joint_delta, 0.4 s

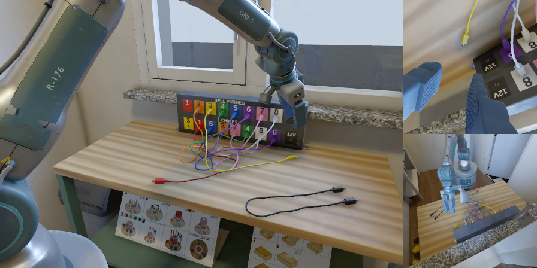R joints 13 33 87 14 30 11, 748 -131 170, 53 0 -85, 48 83 30, 34. Torso joints 67. Base. Camera -7 -451 460, 68 61 -40, 65 -76 -3

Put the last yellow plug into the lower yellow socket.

R479585443491468523500 B500500500
